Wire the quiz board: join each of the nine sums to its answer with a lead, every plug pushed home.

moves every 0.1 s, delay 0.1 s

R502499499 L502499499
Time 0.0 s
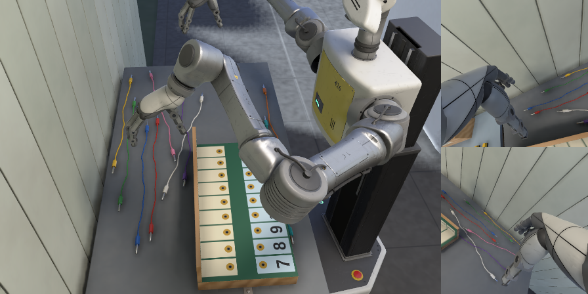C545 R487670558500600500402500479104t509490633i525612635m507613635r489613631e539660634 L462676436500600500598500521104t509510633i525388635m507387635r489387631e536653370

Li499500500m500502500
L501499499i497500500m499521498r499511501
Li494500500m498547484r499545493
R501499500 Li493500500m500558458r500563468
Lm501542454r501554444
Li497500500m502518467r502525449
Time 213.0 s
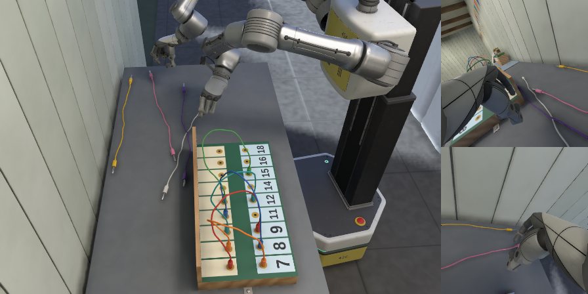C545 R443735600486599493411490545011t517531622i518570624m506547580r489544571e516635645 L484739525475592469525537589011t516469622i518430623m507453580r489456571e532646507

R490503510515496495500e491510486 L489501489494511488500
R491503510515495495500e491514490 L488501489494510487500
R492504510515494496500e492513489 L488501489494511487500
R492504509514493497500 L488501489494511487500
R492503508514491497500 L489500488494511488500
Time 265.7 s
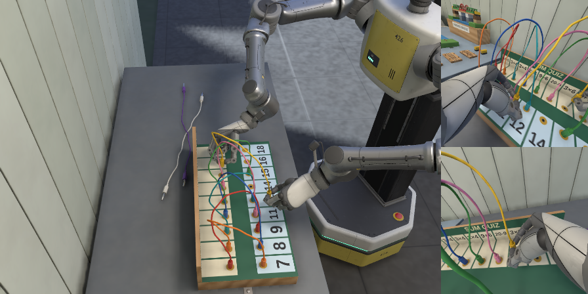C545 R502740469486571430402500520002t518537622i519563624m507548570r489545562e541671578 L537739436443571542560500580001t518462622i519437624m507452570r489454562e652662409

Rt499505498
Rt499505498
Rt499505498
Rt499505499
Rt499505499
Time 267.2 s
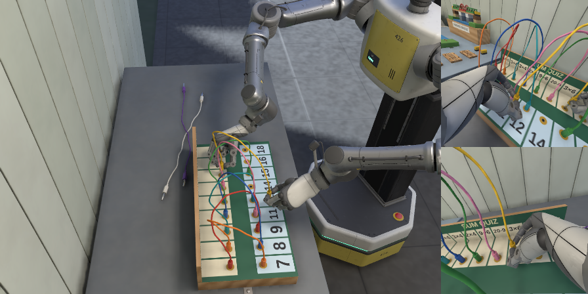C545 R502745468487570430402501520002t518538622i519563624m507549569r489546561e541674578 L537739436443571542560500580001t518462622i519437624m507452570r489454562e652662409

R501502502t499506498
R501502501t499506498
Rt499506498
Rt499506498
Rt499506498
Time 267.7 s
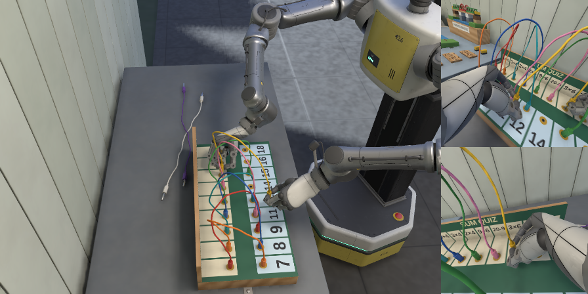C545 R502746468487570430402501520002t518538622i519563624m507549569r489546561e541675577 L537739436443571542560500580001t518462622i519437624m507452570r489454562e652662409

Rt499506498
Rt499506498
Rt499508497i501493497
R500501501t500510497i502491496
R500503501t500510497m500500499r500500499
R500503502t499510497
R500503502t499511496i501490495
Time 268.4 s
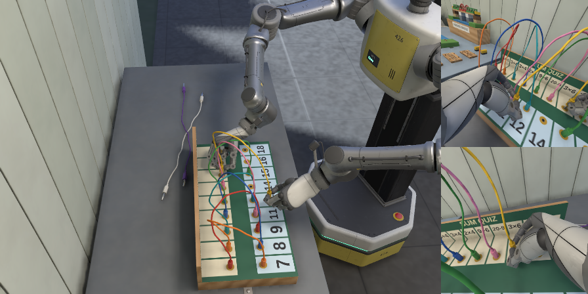C545 R502747468487570430402501520001t518538622i520562624m507549568r489546561e541676577 L537739436443571542560500580001t518462622i519437624m507452570r489454562e652662409

R501503501t500513495i502488494
R501503500t500516494i502486493
R500502501t501518493i503484492
Rt501520492i503482491
R499501501t501522491i502481489
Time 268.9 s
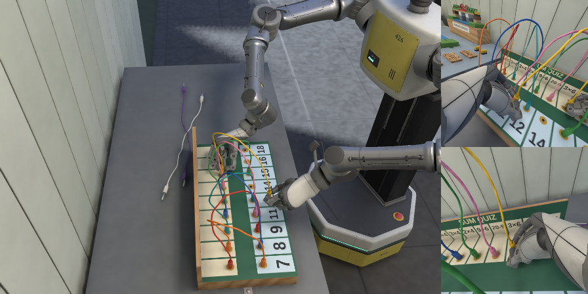C545 R502748468487570430402502520001t518538622i522561624m507549568r489546560e541677577 L537739436443571542560500580001t518462622i519437624m507452570r489454562e652662409

Rt501522490
Rt502522490 Lt500496498r500501500
R500500501t501522490
Rt501514495i502489495
R500500501t500502499i500498499
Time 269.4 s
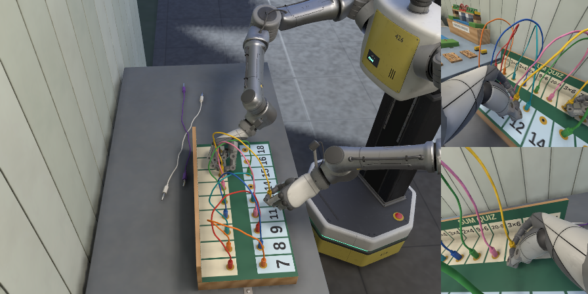C545 R502748468487570430402502520001t518537622i520561623m507549568r489546560e541677577 L537739436443571542560500580002t518462622i519437624m507452570r489455562e652662409

Rt500499500i499500500
Ri499501500
R501500501t500499500
Rt500499500i500501500
Rt500496500i500504500
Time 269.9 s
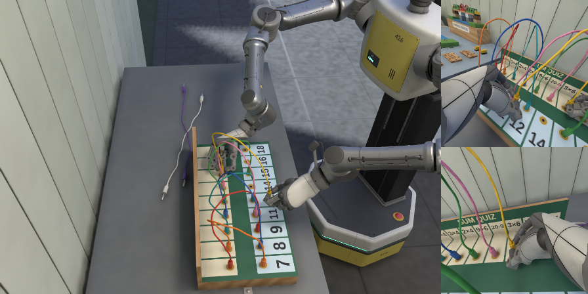C545 R501749468487570430402501520005t517535622i520563624m507549568r489546560e541677577 L537739436443571542560500580002t518462622i519437624m507452570r489455562e652662409

hold
Ri500504500m500500501r500500501
Rt500501500i499502500m500499506r500498505
R501498501t500501500r500497507
R502496500501499501500i499501500m500500506r500498507
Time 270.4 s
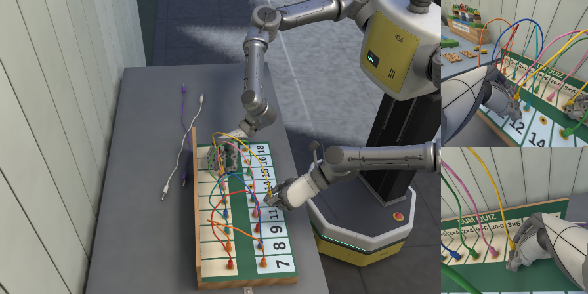C545 R501749468487570430402501520009t517533622i519568624m507548573r489544565e541677577 L537739436443571542560500580002t518462622i519437624m507452570r489455562e652662409

R502495500m500500506r500499506
R501496500m500500506
Rm500499504
Lt500496499
Rm500500501r500500501 Lt500496499
Rt500503500i500497500 Lt500495499
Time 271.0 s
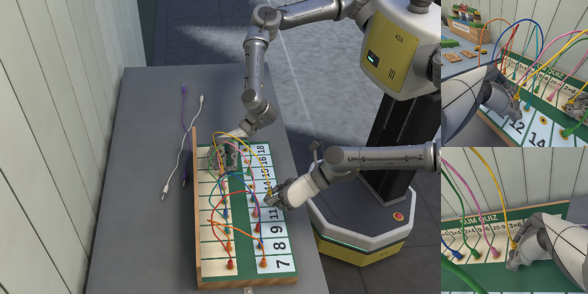C545 R502748468487570430402500519009t517533622i518569624m507547580r489543571e541676576 L537739436443571542560500580002t518462622i519437624m507452570r489455562e652662409

Rt501505500i500495500 Lt500495498
Lt500495498
Rt501505500i501495500 Lt500496498
Rt500503499i500496499 Lt500496499
Rt502518492i504482490m500500498r500501498 Lt500496499
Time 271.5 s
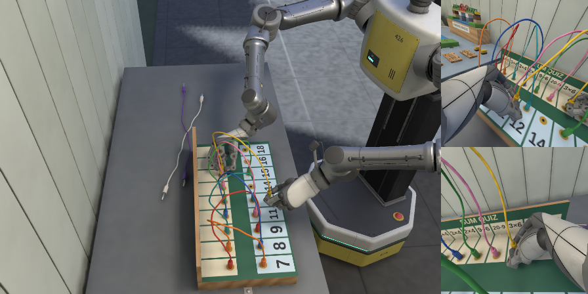C545 R502748468487570430402500519002t517537623i519564624m507547580r489543572e541676576 L537739436443571542560500580002t518462622i519437624m507452570r489455562e652662409

Rt504531484i507471479m500500496r500500497 Lt500496499
Rt505537478i506466472r500500497 Lt500495498
R500499502t505537479i502469474m500500497r500500497 Lt500495498
R500502502t506538478i506468475m500500497r500500497 Lt500495498
R500505502t505535481i506471479m500500497r500500497 Lt500496499
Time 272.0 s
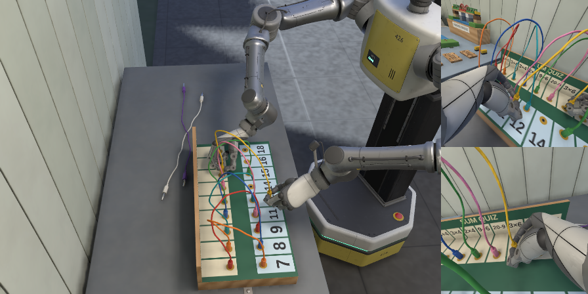C545 R502748468487570430402500519000t518538622i520562622m507547576r489544568e541676576 L537739435443571542560500580002t518462622i519437624m507452570r489455562e652662409

R500508502t505538478i507468476m500500497r500500497 Lt500496499
R500510502t505537478m500500497r500501497 Lt499496499
R500512501t505537477m500500497r500501497 Lt500496498
R500513502t505537478m500500497r500501497 Lt500495498
R500513502t505537478m500501497e503507494 Lt499495498
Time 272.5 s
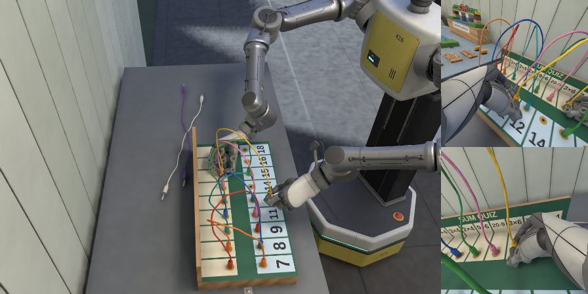C545 R502751467487570430402500519000t518539622i519562622m507547571r489544563e542679575 L537739435443571542560500580002t518462622i519437624m507452570r489455562e652662409

R500513503501500500500t505537478r500501498 Lt499496499
R500513503t505536479i507467476 Lt499496499
Rt505536479r500502499 Lt499496499
Rt505536479 Lt499495498
Rt505536479 Lt499495498
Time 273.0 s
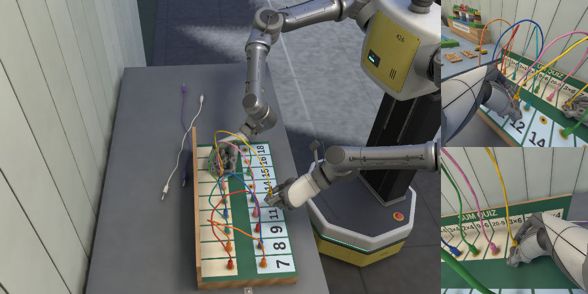C545 R502751467487570430402500519000t518540621i520563621m507548568r489547560e542679574 L537739436443571542560500580002t518462622i519437624m507452570r489455562e651662409

R500510503t503523489i504478488 L502499501t499495498
R500505502t500504499i500495499r500499500 L508499502t499496499
R501501501t500499500i500500501 L516498502t499496499
Ri500501500 L525496503t499496499
R502499503i500501500 L533493508500499500500t499495498
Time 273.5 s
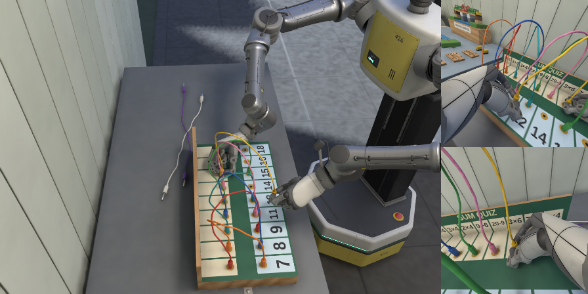C545 R502752467487571431402500519003t518537621i519564622m507548568r489546560e542678574 L543739436443571542560500580002t518463622i519437624m507452570r489455562e658661408

R503496508t500500499i500501500 L538486515500497500500t499495498i501505498
R503493516t500497500i500503500 L533480525500495500500t499494498i501506498
R503491524i500503499 L517475538500493500500t499493498i501507498m500500499r500499499e495492502
R501490531500499500500t499496501m500499503r500499503 L502477547500492500500t499492497i501508497e473496503
R499490539500497500500t499497501i499502501m500499506r500499506 L495484553500491500500t500491496m500500498e456504505
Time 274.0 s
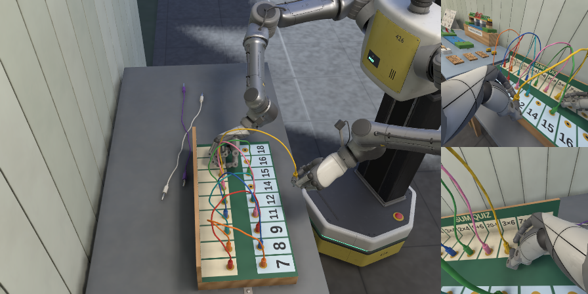C545 R503748477487571430402500519007t517535621i519568622m507548569r489546561e539674584 L556728451439571536551500586001t518463622i519438624m507452569r489454561e662658408

R498490544500496500500t499497501m500500506r500498508 L494491555500490500500t500490496i502509496r500500499e443511509
R498490547500495500500i499501501m500500507r500499506 L495495556500491500500t500490497e435513515
R497490548500495499500i500501501m499500506r500499505 L496500556500491500500t500490497
R495491549500495499500t500499500i500501501 L495504557500490500500t499490497
R495492548500494500500 L494511555500490500500t500490496
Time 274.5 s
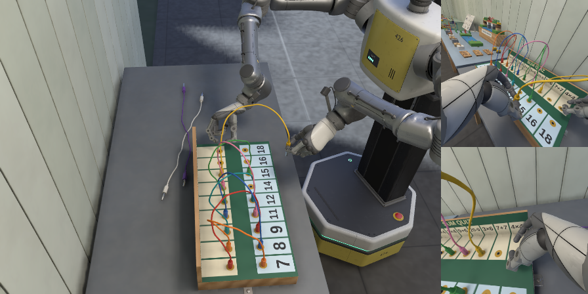C545 R502743501493570429401500510011t517532622i518570624m507547579r489543570e535666609 L554727479433570524534500594001t518462622i519438624m507452568r489454561e628666418

R495492548500494500500m500500501r500500501 L493520551500490500500t500490496e429527546
R495491546500495499500 L487525543500491500500t500490496e437513550
R495491543500495500500m500500501e504491522 L472522530499494500500t500490496e450495547
R497493536500496500500e507487530 L461516517499496500500t500490496e467487537
R498495529500496499500 L459509505t500490496e481492523
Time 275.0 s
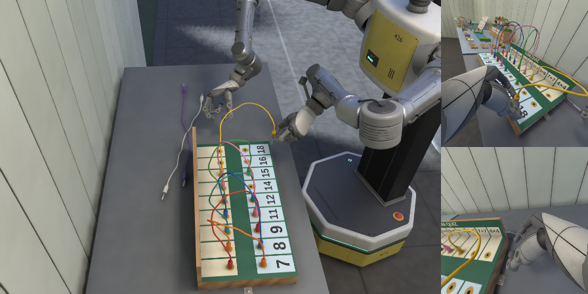C545 R499740525499570429400500501011t516531622i518570624m506547580r489543571e539659632 L541738498430570514521501598001t518462622i519438624m507452568r489454561e599670442

R498495522 L462503499t500490496
R499496515501498500500 L469501497501500499500t500490496
R500497510 L477499497t500490497
R501497506500499500500 L484499498t500490497
R501498504 L489499498t500491497i501508496
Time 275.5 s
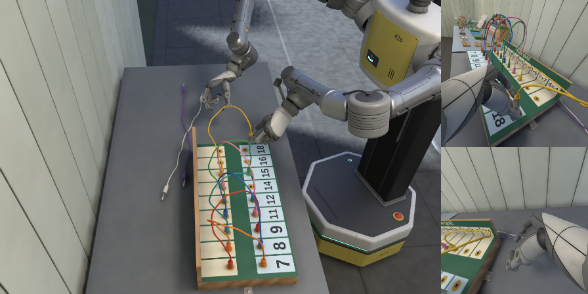C545 R499738533502570429400500498011t516531622i518570624m506547580r489543571e541656640 L525740498431571514520500598001t518462622i519438624m507452568r489454561e596669446

L493499498t499494498i500505498
R501499500 L496499499t499496498i500504498m500500501
Lt499496498r500500501
Lt499496498m500500502
Lt500495498
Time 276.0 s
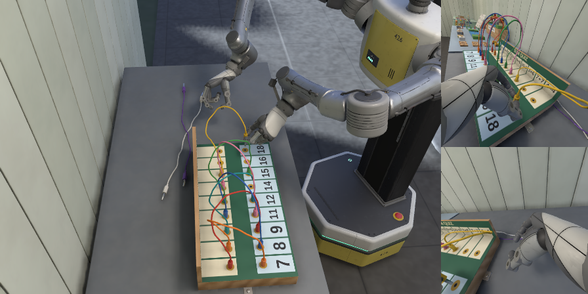C545 R498738534502570429400500498011t516531622i518570624m506547580r489543571e542656640 L523740498431571514520500598001t518462622i519438624m507452570r489454562e596669447

Lt500495498r500500501
Lt500495498
Lt499495498m500500501
Lt499495499
Lt499495499
Lt499495498
Lt499495498
R502499498 L501499498t499495498
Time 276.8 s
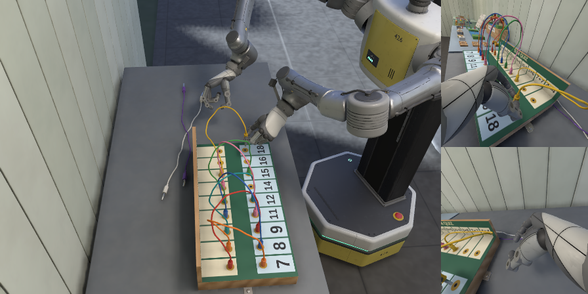C545 R498738534502570429400500498011t516531622i518570624m506547580r489543571e542656640 L523740498431571514520500598001t518462622i519437624m507452570r489454562e596669447

Lt499495498
R502499499 Lt499495498
Lt499495498
Lt499495498
Lt499495498
L502502499499500502500t499494499i501505498
L502504499498500503500t499494499m500500499
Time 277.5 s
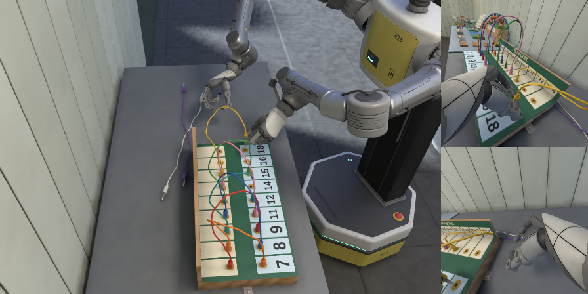C545 R499738533502570429400500498011t516531622i518570624m506547580r489543571e541656640 L523740497431571514520500598001t518462622i519437624m507452570r489454562e596670446

L502505500497500503500t499494498r500500499
L502506500497500503500t499495498
L502505499t499495498m500500499
L502504499t499495498
L501503500t499495498
